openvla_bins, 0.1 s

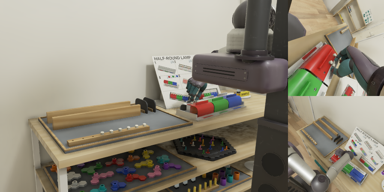R 243 18 1276, -25 89 37, -67 12 -74, 14, tips 15 26 124, 15 67 126, 6 43 74, -10 40 66, -21 39 59. Base. Camera 369, 1 -98 -22

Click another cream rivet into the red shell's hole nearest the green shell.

128 128 128 128 128 128 20 128 130 128 128 126 128 128 128 128 128 128 128 128 128 128 128 128 128
